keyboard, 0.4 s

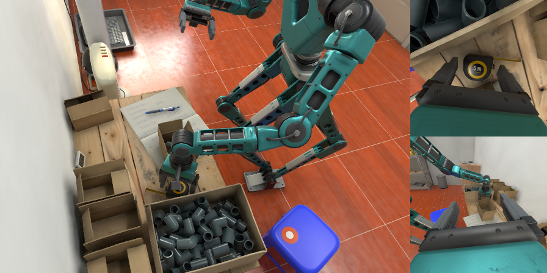R 27 597 874, 8 7 -99, -96 -26 -9, 94. L -14 867 416, -5 98 -17, -95 0 30, 90. Camera 918, 7 81 58, 100 -9 0

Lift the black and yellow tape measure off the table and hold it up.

L> f28
